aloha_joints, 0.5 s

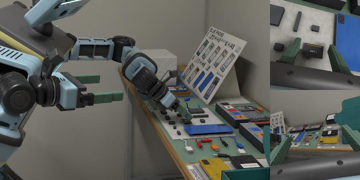R joints 15 48 68 138 -73 63 -5, 373 -396 297, 85 53 -7, 52 -85 -8, 110. L joints 117 35 -98 112 -147 84 96, 613 165 41, 74 16 -65, 22 -98 0, 59. Torso joints 338. Base. Camera 471 -1390 585, -3 96 -28, 100 3 1
[2.048, 0.618, -1.706, 1.955, -2.566, 1.474, 1.681, 0.53, 0.266, 0.838, 1.179, 2.406, -1.279, 1.102, -0.093, 1.00, 0.338, 0.000, 0.000, 0.000]

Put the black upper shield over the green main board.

[2.022, 0.614, -1.717, 1.944, -2.596, 1.462, 1.693, 0.53, 0.266, 0.838, 1.179, 2.406, -1.279, 1.102, -0.093, 1.00, 0.338, 0.000, 0.000, 0.000]
